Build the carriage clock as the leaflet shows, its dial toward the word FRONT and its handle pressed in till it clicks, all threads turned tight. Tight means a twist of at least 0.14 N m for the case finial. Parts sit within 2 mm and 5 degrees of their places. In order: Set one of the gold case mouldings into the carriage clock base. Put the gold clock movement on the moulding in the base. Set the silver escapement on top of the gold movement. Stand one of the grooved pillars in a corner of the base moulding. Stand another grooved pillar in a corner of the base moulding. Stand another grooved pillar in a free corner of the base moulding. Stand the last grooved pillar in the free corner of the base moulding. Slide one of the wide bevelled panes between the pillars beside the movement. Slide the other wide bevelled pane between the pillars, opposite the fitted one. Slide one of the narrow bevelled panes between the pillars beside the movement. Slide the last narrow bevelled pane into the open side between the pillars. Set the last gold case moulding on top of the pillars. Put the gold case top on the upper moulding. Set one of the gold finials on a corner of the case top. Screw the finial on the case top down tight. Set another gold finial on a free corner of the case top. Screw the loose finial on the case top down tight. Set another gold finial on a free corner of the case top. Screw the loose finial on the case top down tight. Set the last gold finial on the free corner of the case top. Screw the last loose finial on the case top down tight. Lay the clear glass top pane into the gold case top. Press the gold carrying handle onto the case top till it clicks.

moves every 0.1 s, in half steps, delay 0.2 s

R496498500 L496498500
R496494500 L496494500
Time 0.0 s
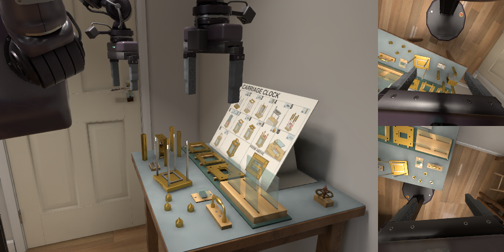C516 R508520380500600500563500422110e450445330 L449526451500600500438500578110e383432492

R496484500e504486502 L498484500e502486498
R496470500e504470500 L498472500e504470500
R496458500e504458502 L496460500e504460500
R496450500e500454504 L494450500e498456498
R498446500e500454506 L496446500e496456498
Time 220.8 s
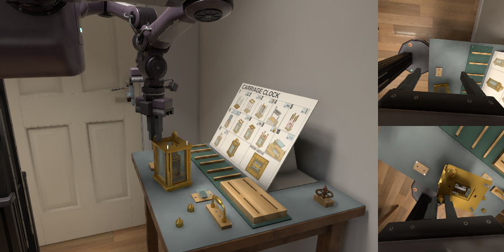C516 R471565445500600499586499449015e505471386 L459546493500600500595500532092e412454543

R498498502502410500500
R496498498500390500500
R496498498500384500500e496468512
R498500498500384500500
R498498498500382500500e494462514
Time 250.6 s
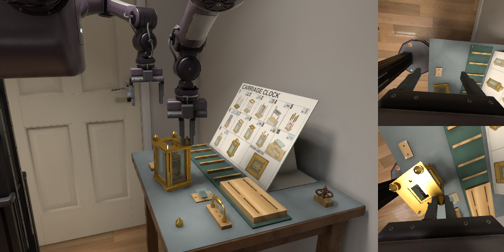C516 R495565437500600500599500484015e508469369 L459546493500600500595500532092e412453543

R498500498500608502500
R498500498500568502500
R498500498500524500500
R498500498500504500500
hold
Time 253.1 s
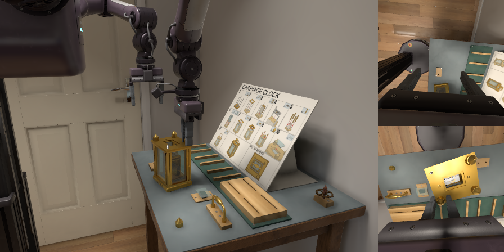C516 R496565437499600500438500578023e505449379 L459546493500600500595500532092e412453543

R498498498502382500500e488478520
R498498498502382500500e494490508
R498498496502382500500e500500500
R500498496502382500500e502506498
R500498498502382500500e498498504
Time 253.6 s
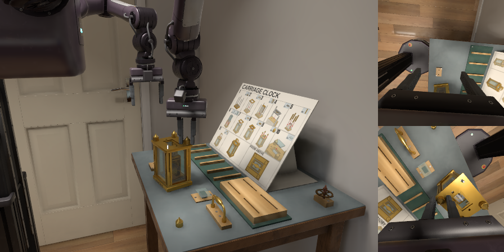C516 R495565437499600500401499489023e502443383 L459546493500600500595500532092e412453543

R500498498500382500500e500498502
R498498498500382498500e502502500
R498498498502382500500e498498504
R498498498502390500500
R498498496500432500500
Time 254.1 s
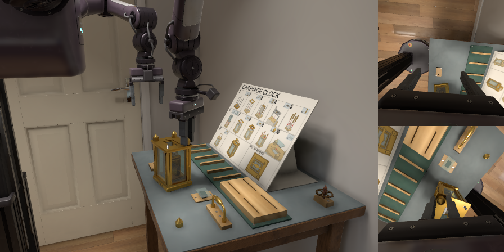C516 R496564437499600500476500403023e502442383 L459547493500600500595500532092e412453543

R498498496500476500500
hold
hold
R498500496500506500477
R498500498500516500500
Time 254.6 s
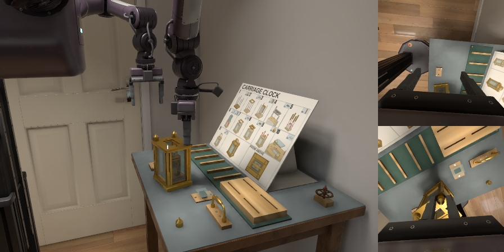C516 R496564437499600500497500400023e501440384 L459546493500600500595500532092e412453543

R498500498500538500500
R498498498500562500500
R498498498500586500500
R498498498500606500500
R498498498498614500500
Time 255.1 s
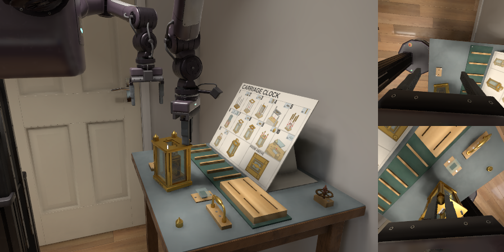C516 R495564437500600500452500412015e503444381 L459546493500600500595500532092e412453543

R498498498498616500500
R498498498500616500500
R498498498500614500500e508530486
R498498498500616500500
R498498498500616500500
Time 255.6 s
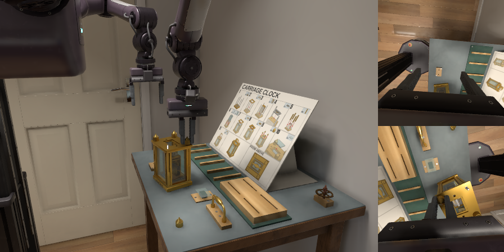C516 R495564437500600500400500501015e506453376 L459546493500600500595500532092e411453543

R498498498500616500500
R498498498500616500500
R498498498500616500500e502530492
R498498498500616502500
R498498498500616502500
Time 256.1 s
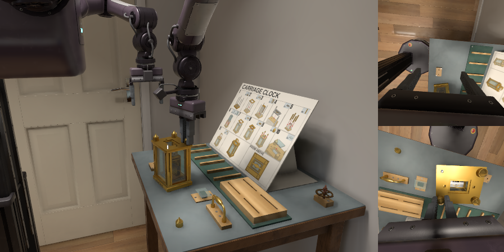C516 R496564437500600500466500594015e508463372 L459547493500600500595500532092e411454543

R498498498500616500500e502526494
R498498498500616500500
R498498498500616500500e500506500
R498498498500616500500e500500502
R498498498500614500500e500496506
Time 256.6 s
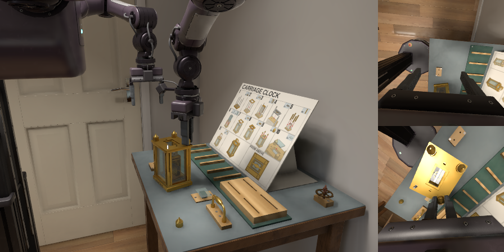C516 R496564437500600500568500573015e508468369 L459546493500600500595500532092e411453543

R498498498500616502500e500502502
R498498498500616502500e500494504 Le504496498
R498500498500616500500e500502504
R498500498498614500500e500498502
R498498498500616502500e500502502
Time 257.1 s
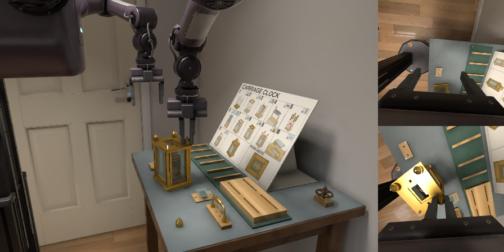C516 R495564437500600500599500483015e508468369 L459546493500600500595500532092e412453543

R498498498500608502500 Le504506500
R498498498500568500500
R498498498500524500500
hold
hold
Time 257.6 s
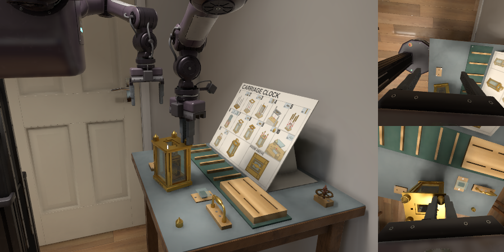C516 R495565437500600500561500421015e508470369 L459546493500600500595500532092e412454543

R498498498500494500510
R498498498500484500509
R498498498500462500500
R498498498500438500500e500482508
R498500496500414500500
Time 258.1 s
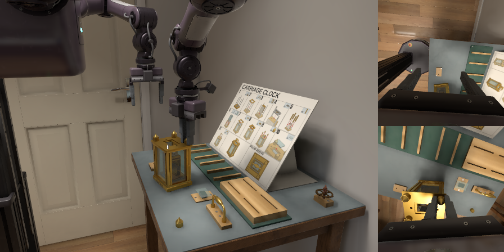C516 R495564437500600500577500436025e508469369 L459546493500600500595500532092e412454543

R500500496500394500500e500472510
R500498498502384500500
R498498498502384500500e498468510
R498498496500382500500
R498498496500382500500
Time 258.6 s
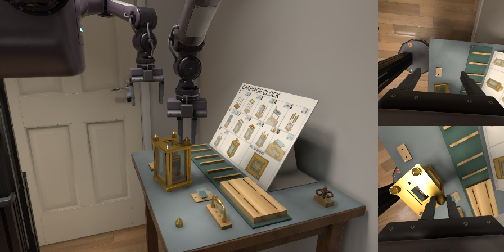C516 R495565437499600500598500521024e508461372 L459547493500600500595500532092e412454543

R498498498502382500500e494468518
R498500498502384500500
R498498498502384498500
R498498496502384498500e490468520
R500498498500382500500
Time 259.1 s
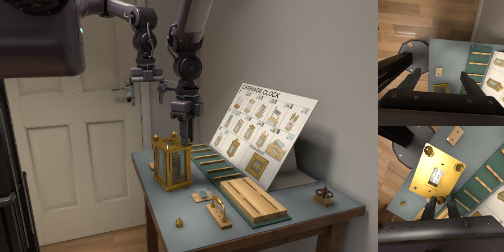C516 R495565437499600500525500597024e506453376 L459546493500600500595500532092e412454543

R500498498500382500500
R498498498502384500500e485466524
R498500496502384500500e490476518
R498500496500384500500e496492510
R498500496500382500500e500502502
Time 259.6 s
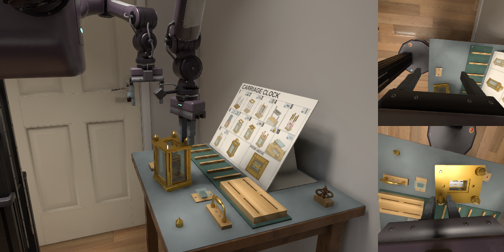C516 R495565437499600500417500556024e503444382 L459546493500600500595500532092e412454543

R500498498502382500500e502506498
R500498498502384500500e500498500
R498498496502384500500e498500506
R496500498500384500500e502504500
R498498498500382500500e500504504
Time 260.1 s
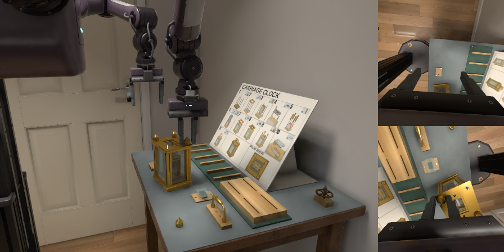C516 R495564437499600500413499451024e503443382 L459546493500600500595500532092e412454543

R500498496502382500500e500502500
R500498498502382500500
R498500498502392500500
R498498498500432498500
hold
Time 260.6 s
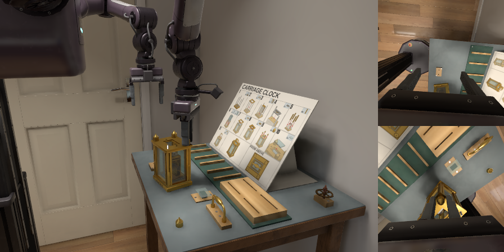C516 R496565437499600500492500400024e501441384 L459546493500600500595500532092e412454543

R498498498500496500500
R500500496
R500500496
hold
hold
